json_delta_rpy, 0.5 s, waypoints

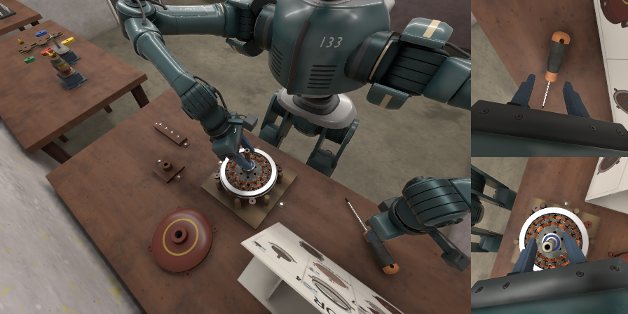R 354 5 142, -22 40 -89, 86 50 1, 46. L 300 363 76, -10 6 -99, 81 -58 -12, 50. Base. Camera 604 220 623, -39 -41 -82, -64 77 -8

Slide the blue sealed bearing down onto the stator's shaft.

{"right": {"position": {"x": 0.0, "y": 0.0, "z": 20.0}, "rotation": {"roll": -0.2, "pitch": 0.4, "yaw": -0.1}}, "left": {"position": {"x": -0.4, "y": -0.3, "z": 0.4}, "rotation": {"roll": 0.2, "pitch": 0.0, "yaw": 0.0}}, "base": {"forward": 0.0, "left": 0.4, "turn_left": 0.0}}
